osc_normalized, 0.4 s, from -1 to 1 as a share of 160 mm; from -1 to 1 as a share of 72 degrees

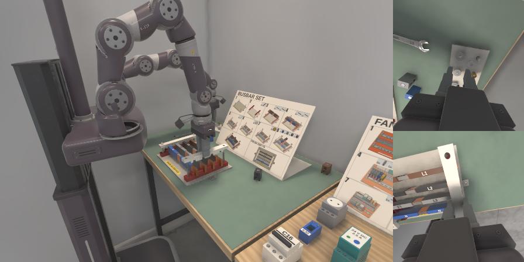R 339 -180 974, 0 0 -100, 16 -99 0, 23. L 591 275 918, 0 0 -100, 95 30 0, 28. Base. Camera 60 -855 1361, 33 87 -38, 93 -37 -6

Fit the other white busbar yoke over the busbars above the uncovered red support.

[0.025, 0.066, -0.030, 0.000, 0.000, 0.000, 1.00, 0.000, 0.000, 0.000, 0.000, 0.000, 0.000, 0.40, 0.000, 0.000, 0.000]
